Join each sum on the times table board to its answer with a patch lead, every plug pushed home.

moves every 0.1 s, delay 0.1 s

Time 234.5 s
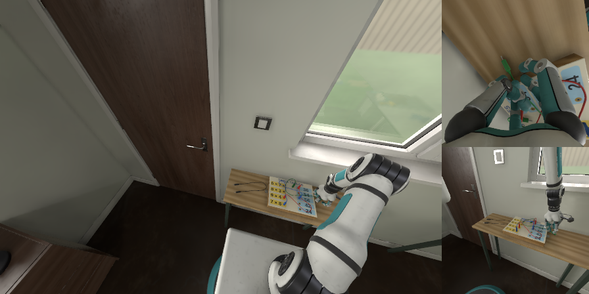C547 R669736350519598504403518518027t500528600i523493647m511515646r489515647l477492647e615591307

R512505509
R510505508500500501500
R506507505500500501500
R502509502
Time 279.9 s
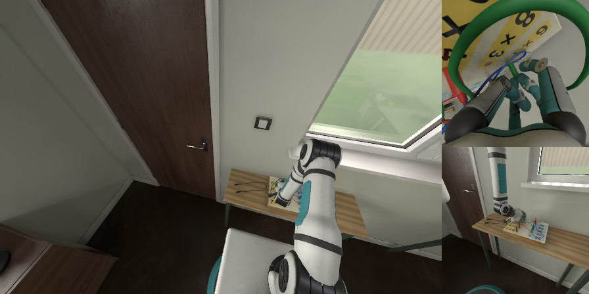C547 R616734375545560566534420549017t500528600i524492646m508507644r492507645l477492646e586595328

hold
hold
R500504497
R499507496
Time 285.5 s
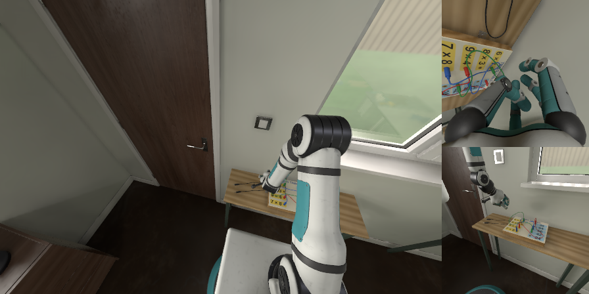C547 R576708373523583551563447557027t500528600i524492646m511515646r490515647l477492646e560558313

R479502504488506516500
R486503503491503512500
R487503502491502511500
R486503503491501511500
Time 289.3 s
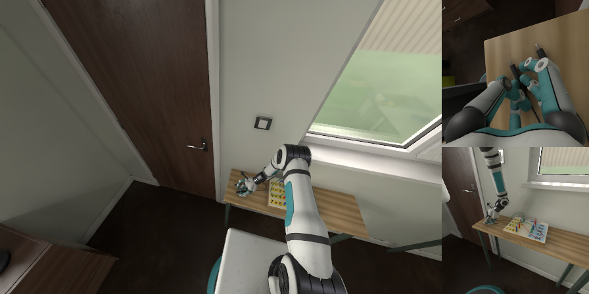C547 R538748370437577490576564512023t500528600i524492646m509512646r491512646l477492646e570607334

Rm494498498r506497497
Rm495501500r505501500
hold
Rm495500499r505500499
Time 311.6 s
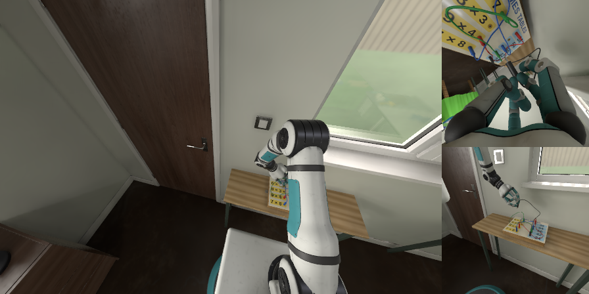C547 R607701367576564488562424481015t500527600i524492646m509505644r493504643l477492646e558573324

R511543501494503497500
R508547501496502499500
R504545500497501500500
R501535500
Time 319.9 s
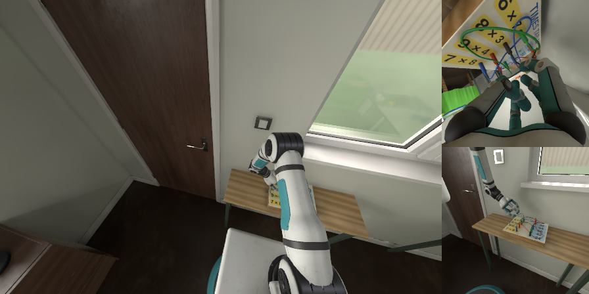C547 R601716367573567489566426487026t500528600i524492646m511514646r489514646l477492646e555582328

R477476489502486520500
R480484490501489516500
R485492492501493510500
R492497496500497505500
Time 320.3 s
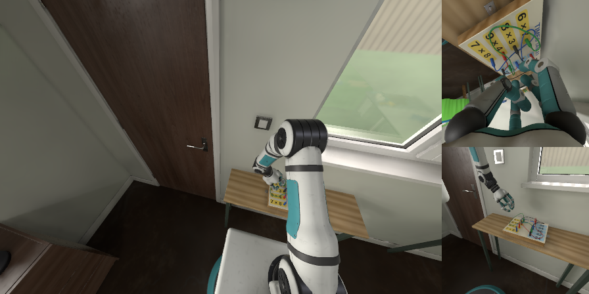C547 R592709364557582502582443497026t500528600i524492646m511514646r489514646l477492646e556565319

R497499498
hold
hold
Rt500497509i508498500m504506500r496506500l492498500
Rt500486527i509497501l491497501
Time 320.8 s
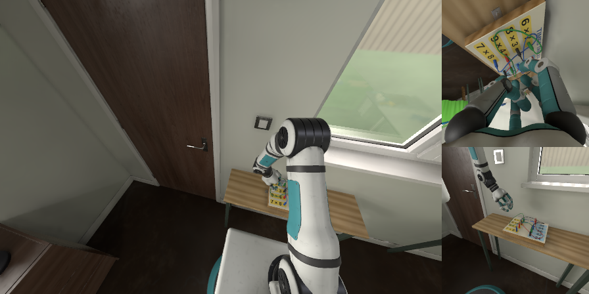C547 R591709364556583502583444498027t500528600i524492646m511515646r489514646l477492646e556565318

Rt500484528i509497501l491497501
Rt500489511i511497501m505507500r495507500l489497501
Rt500489506i511497501m505507501r495507501l489497501
Rt500488506i511497501m506508501r494508501l489497501
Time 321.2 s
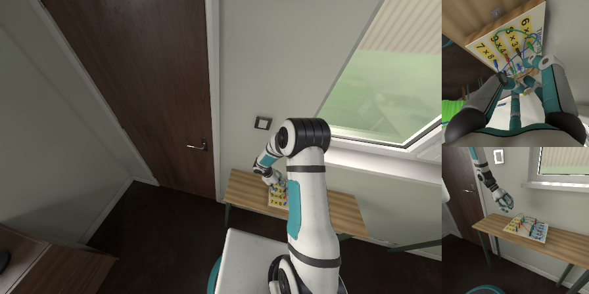C547 R591709364556583502583444498029t500513625i536489647m516522646r484522646l465489647e556565318

Rt500486510i511496500m506509501r494509501l489496500
Rt500484510i510496500m506509501r494509501l490496500
Rt500485507i510496499m506509500r493509500l490496499
Rt500489503i510497499m507509500r493509500l490497499
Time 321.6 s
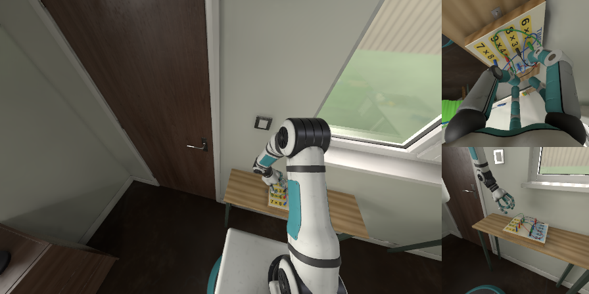C547 R591709364556583502583444498040t500495636i548484648m523532647r477532647l452484648e556565318

Rt500489502i507498499m507509500r493509500
Rt500489502m507509500r493510500
Rt500487502m507509499r493510499
Rt500475508m505507499
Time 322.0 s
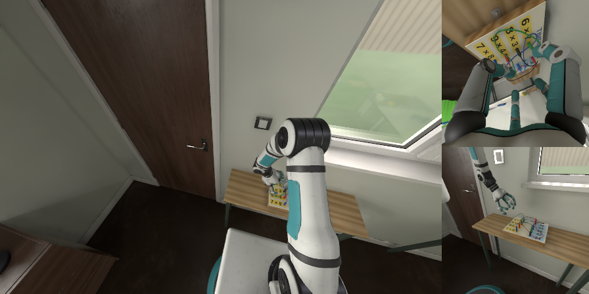C547 R591709364556583502583444498067t500481639i556482647m531542647r469542647l444482647e556565318

Rt500473508
Rt500474506
Rt500479501
hold
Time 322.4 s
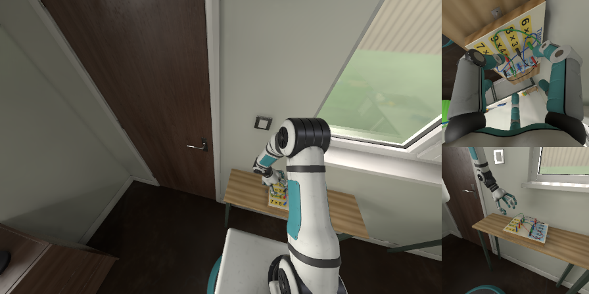C547 R591709364556583502583444498096t500451648i556482647m535548647r465548646l444482647e556565318

hold
hold
hold
hold
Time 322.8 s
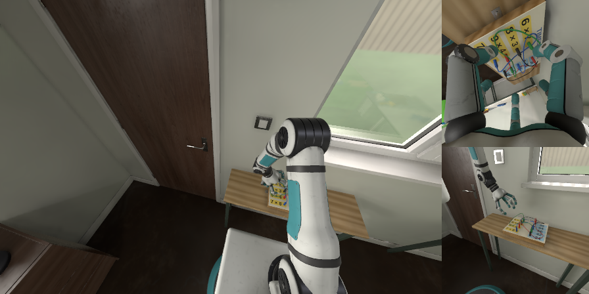C547 R591709364556583502583444498102t500441647i556482647m535548647r465548646l444482647e556565318

hold
hold
hold
hold
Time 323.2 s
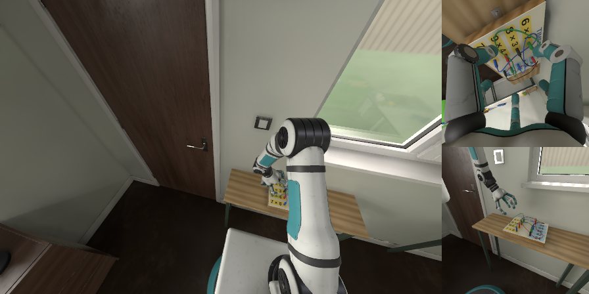C547 R591709364556583502583444498102t500441647i556482647m535548647r465548646l444482647e556565318

done
